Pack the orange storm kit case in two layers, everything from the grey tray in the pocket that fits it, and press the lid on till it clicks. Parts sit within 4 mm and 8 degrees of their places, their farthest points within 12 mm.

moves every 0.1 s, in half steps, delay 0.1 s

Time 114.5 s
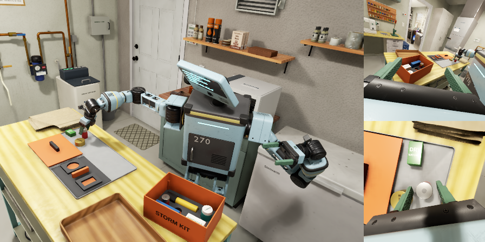C527 R357715609463592512529499596059e439658647 L607645476402508484483496599110e682706522

hold
hold
R500500500502500501471
Re500508500
hold
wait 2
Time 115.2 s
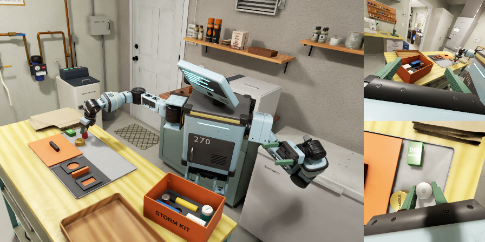C527 R357715609462592513529499596037e440659647 L607646476402508484483496598110e682706522

hold
R498486499
R498460499499500504490
R499432492500496513500
R502410478499492523500e514490517
R510410459500490526500e511494512
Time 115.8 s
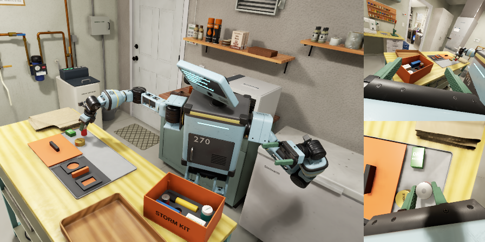C527 R356707608458590512528500596036e441657648 L607645476402508484483496599110e682706521

R524424437498490519500e500494500
R535448420498490509500e489494488
R542464408496488505500e481496479
R544480402496488502500e478500477
R547488402496488502500e473500470
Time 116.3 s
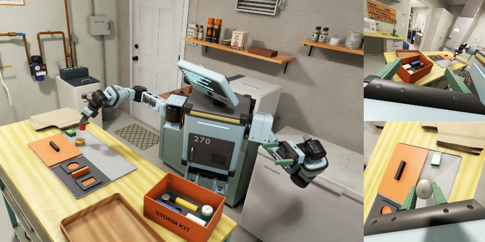C527 R365689587445583504517506598036e439656646 L607646476402508484483496598110e682706522

R547490402494488501500e471500466
R549494400494488501500e467502458
R550494401496490499500e465504451
R550492401496490499500
R552494403496488499500
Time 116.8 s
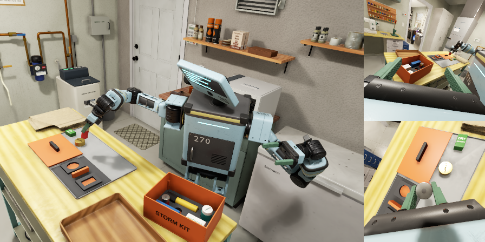C527 R377687562444583495507510599036e431656637 L607645476402508484483496599110e682706522

R554492402494488501500
R559492406493488499500
R563492407493488499500
R565492411496488499500
R570492412496488499500
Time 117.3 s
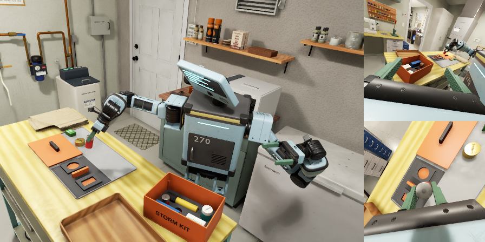C527 R392685536446583485496516599036e423656620 L607645476402508484483496599110e682706522

R571492416494488498500
R576492420494488498500
R579492423494488498500
R581492427494488498500
R584490429494488498500e499494416
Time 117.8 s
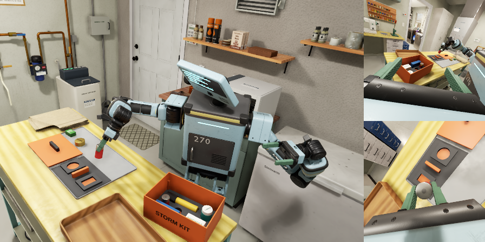C527 R412683513449582475486520597036e418658598 L607645476402508484483496598110e682706522

R589492433494488498500
R592490436494488498500
R592492438494488498500
R592492441494488498500
R597494445495488496500
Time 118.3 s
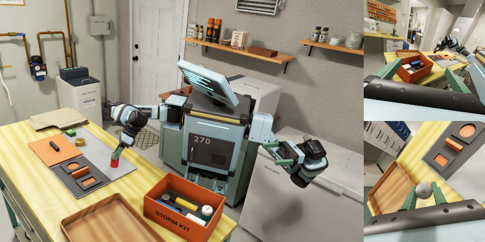C527 R437681495454582465475526593036e419657575 L607645476402508484483496598110e682706522

R599494449494488495500e529490418
R599492452494488495500e531480425
R602490455494488495500e535474426
R602492455495488496500e541468428
R602492455495488496500e547464430
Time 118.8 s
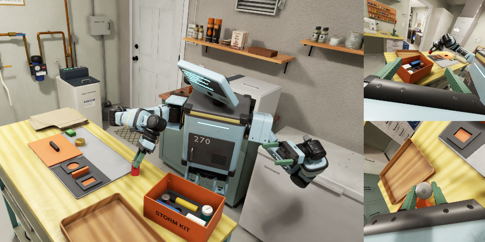C527 R467679480463581455466532588036e430652548 L607645476402508484483496598110e682706522

R602490455495488496500e552474431
R602494457498488496500e557482430
R604492456499488494500e562468437
R602500457504488495500e568470439
R601506462511488496500e575484437
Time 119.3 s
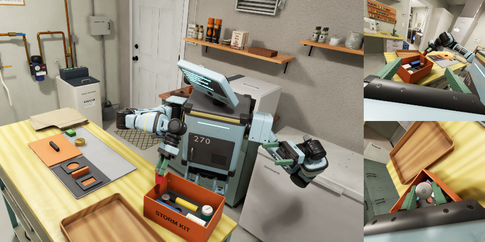C527 R492677468470582451458535584036e443645533 L607645476402508484483496598110e682706522

R588530469517490498500e571504442
R561560480524490502500e558520455
R532580490524494502500
R511586496517498501500
R503582500510498500500
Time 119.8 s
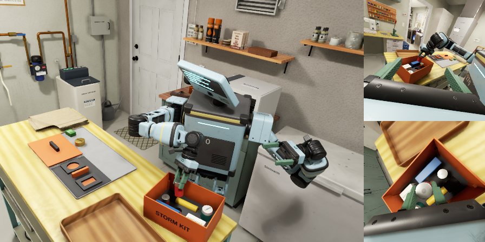C527 R512689461474589463451521585036e459647519 L607645476402508484483496598110e682706522

R500564500
R500542500
R500524500
R500512500
hold
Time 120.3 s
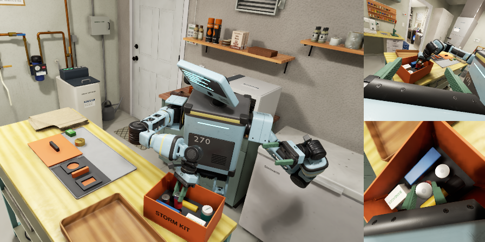C527 R512704461474591467451517585036e460656518 L607645476402508484483496599110e682706522

hold
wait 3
R500510500
R500520500
R500522500
R501518498
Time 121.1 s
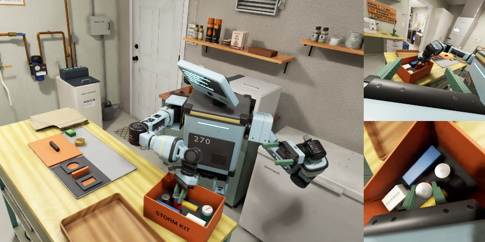C527 R512707461474591467451517585036e460657518 L607645476402508484483496599110e682706522

R500514500
R500510500
R499506502
R497504503502500501500
R500502500508500506500
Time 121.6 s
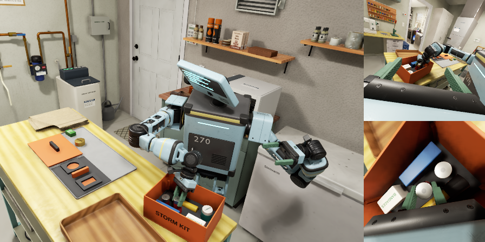C527 R512711461474591467451517585036e460659518 L607645476402508484483496599110e682706522

R504504495515500510500
R506508492520500511500
R505512494517500511500
R504512495509500508500
R501512498
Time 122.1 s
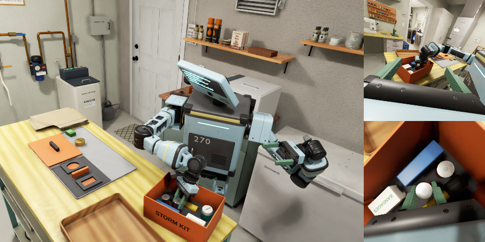C527 R513713460467592479450501586036e467659514 L607645476402508484483496598110e682706522

R500508500
hold
hold
R500500500500500500510
R500500500500500500506
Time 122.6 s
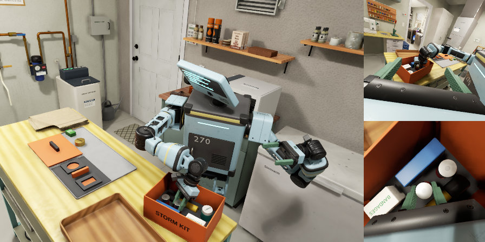C527 R513715459465592480450500586037e468660514 L607645476402508484483496599110e682706522

R500500500
hold
R500496500
R502472501
R503444503
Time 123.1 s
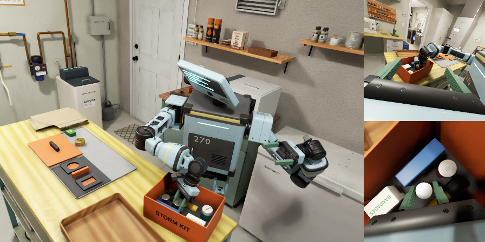C527 R513714459465592480450500587042e468660514 L607646476402508484483496598110e682706522

R504418501494500498500e498438506
R500404503486500499500e489420514
R481406508476498501500e466432526
R456428516470496501500
R427456526466496506500
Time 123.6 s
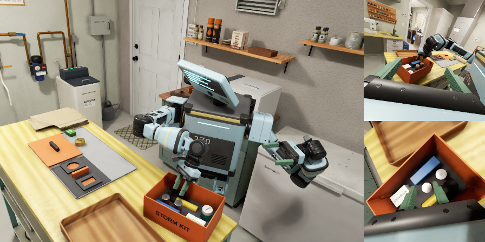C527 R511691461466588468449511585042e465645517 L607646476402508484483496599110e682706522

R410482534467496509500
R403500539473498514500
R402506541482498516500
R403508542492498516500e430504572
R402510544500498516500e439500574
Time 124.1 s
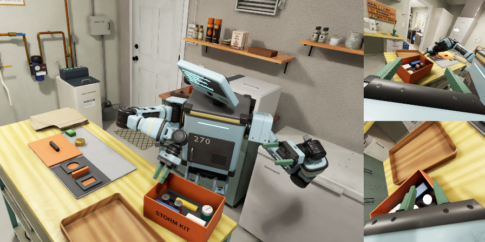C527 R486688471459574446444526579042e442644534 L607645476402508484483496599110e682706522

R401508548507498516500
R401510551511496515500
R402510549512496510500
R402510549512496510500
R404510548514496509500
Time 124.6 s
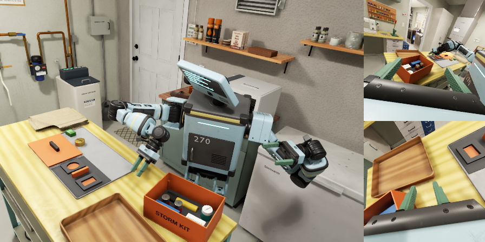C527 R456691485451572451438511578042e424647562 L607645476402508484483496599110e682706522

R404510548512496507500
R404510548509496505500
R402510549507494504500
R402510549507494504500
R404510548506494502500
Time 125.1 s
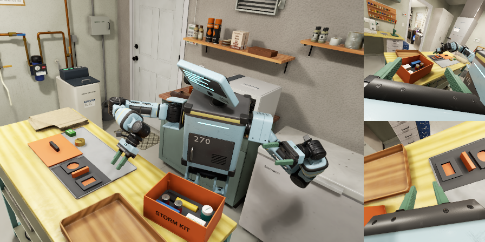C527 R429694499450574455434501575042e418655590 L607645476402508484483496599110e682706522

R405510546504494501500
R405512546502494501500
R404514548497494503500
R404516548496494505500e519524581
R410520543496494505500e518522564
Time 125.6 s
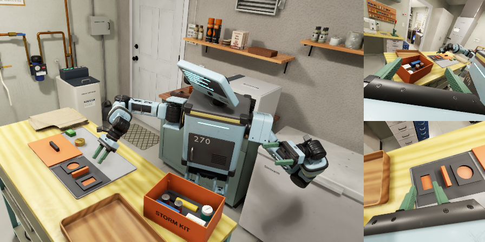C527 R403698512452574452429500571042e421661615 L607645476402508484483496599110e682706522

R418524536496494505500e518522554
R437522529493496505500
R458530520497498503500
R478520511499498502500
R492512504
